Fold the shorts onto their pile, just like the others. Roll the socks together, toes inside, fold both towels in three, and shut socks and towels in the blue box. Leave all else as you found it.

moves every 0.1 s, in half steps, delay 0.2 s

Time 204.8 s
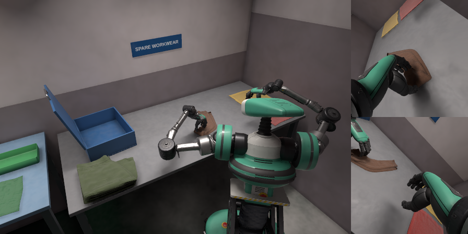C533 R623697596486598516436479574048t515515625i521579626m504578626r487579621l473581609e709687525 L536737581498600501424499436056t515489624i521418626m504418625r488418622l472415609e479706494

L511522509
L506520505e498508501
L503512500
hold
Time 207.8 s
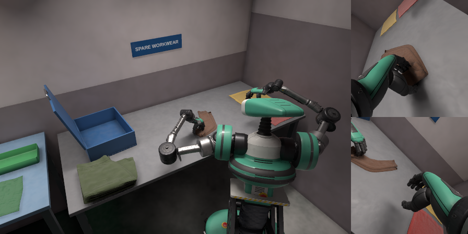C533 R623697596486598516436479574048t515515625i521579626m504578626r487579621l473581609e709687525 L530742576498600503423500436056t515489624i521418626m504418625r488418622l472415609e480708485

L498500497504498495500
L498500497505498494500
L499500498504500495500
L499500498504500495500
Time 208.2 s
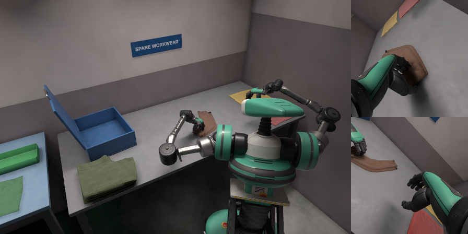C533 R623697596486598516436479574048t515515625i521579626m504578626r487579621l473581609e709687525 L530742576500600505424504436056t515489624i521418626m504418625r488418622l472415609e481709482

L499500498504500495500
L499500498
L499500498503500498500
hold
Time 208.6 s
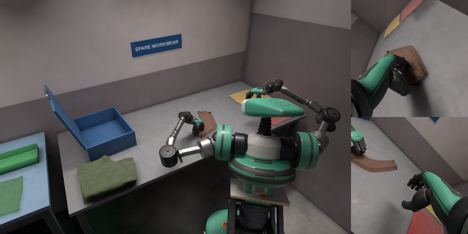C533 R623697596486598516436479574048t515515625i521579626m504578626r487579621l473581609e709687525 L530742576504600508424508436056t515489624i521418626m504418625r488418622l472415609e481710480

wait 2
L500500500
L500502500
L500504500
L500504500
